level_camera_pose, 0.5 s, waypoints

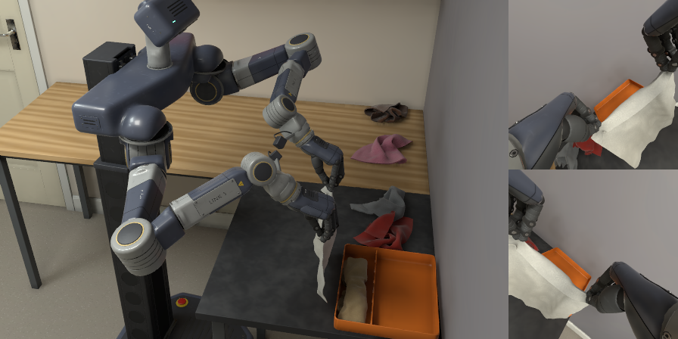R 149 852 1067, 18 98 2, 98 -18 -6, 0, tips 14 41 125, 18 49 125, 4 52 127, -13 47 122, -27 49 109. L 187 851 1253, 15 98 -9, -92 18 34, 0, tips 14 -46 124, 21 -50 126, 5 -48 126, -12 -47 122, -28 -49 109. Base. Camera 1129, -1 54 84, 100 1 0
R537713517518598502598482494000t500500500i500500500m500500500r500500500l500500500 L547713563515598491408518534000t500500500i500500500m500500500r500500500l500500500 B500500500

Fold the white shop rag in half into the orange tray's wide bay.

R546714516519598502598481494000t502523490i501488495m500492496 L555714562517598490408519534000t503482492i498513495m500507496r500499500
